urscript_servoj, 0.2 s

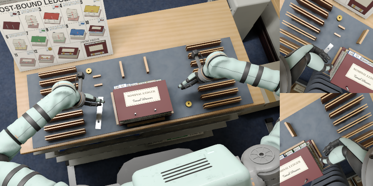R joints 48 66 -59 113 106 -77 150, 396 -161 113, -13 82 -55, 23 -51 -83, 13, tips 12 27 105, 18 52 105, 4 53 105. L joints 47 66 -58 113 106 -78 149, 397 165 113, -14 -82 -55, -23 -51 83, 13, tips 12 -27 104, 18 -52 106, 4 -52 105. Torso joints 378. Base. Camera 57 90 1132, 32 -8 -95, -21 -98 1
servoj([0.8377, 1.1466, -1.0317, 1.9802, 1.8423, -1.3370, 2.6097]) # right
rq_move(214) # right
set_thumb([0.012, 0.027, 0.105]) # right
set_index([0.018, 0.052, 0.105]) # right
set_middle([0.004, 0.053, 0.105]) # right
servoj([0.8211, 1.1435, -1.0070, 1.9709, 1.8495, -1.3579, 2.5949]) # left
rq_move(214) # left
set_thumb([0.012, -0.027, 0.104]) # left
set_index([0.018, -0.052, 0.106]) # left
set_middle([0.004, -0.052, 0.105]) # left
set_torso([0.378])
set_base([0.000, 0.000, 0.0000])

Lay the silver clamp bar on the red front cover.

set_thumb([0.013, 0.027, 0.105]) # right
rq_move(172) # left
set_thumb([0.012, -0.012, 0.106]) # left
set_index([0.016, -0.069, 0.108]) # left
set_middle([0.004, -0.040, 0.093]) # left
